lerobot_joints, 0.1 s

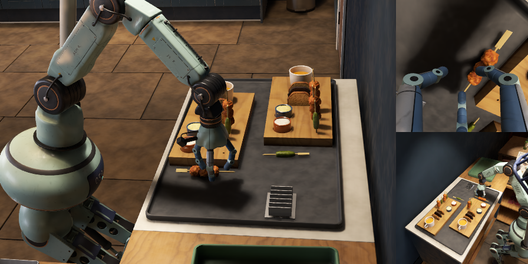R joints 18 22 101 5 46 -111, 448 -148 853, 0 0 -100, 0 100 0, 61, tips 0 -39 147, 34 18 146, -33 19 147. Torso joints 179. Base. Camera 717 -1623 1837, -18 85 -50, 98 16 -7
{"j1.pos": 17.7, "j2.pos": 22.5, "j3.pos": 101.3, "j4.pos": 4.6, "j5.pos": 46.2, "j6.pos": -110.6, "grip.pos": 43, "thumb_x.pos": 0.0, "thumb_y.pos": -38.9, "thumb_z.pos": 146.6, "index_x.pos": 33.6, "index_y.pos": 18.0, "index_z.pos": 146.2, "middle_x.pos": -33.3, "middle_y.pos": 19.1, "middle_z.pos": 146.6, "t1.pos": 178.5, "forward.pos": 0.0, "left.pos": 0.0, "turn_left.pos": 0.0}

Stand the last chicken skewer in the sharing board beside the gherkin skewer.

{"j1.pos": 17.8, "j2.pos": 21.6, "j3.pos": 102.0, "j4.pos": 4.3, "j5.pos": 46.0, "j6.pos": -110.4, "grip.pos": 43, "thumb_x.pos": 0.0, "thumb_y.pos": -38.7, "thumb_z.pos": 146.9, "index_x.pos": 33.6, "index_y.pos": 19.3, "index_z.pos": 146.6, "middle_x.pos": -33.5, "middle_y.pos": 19.4, "middle_z.pos": 146.7, "t1.pos": 178.6, "forward.pos": 0.1, "left.pos": 0.0, "turn_left.pos": 0.0}
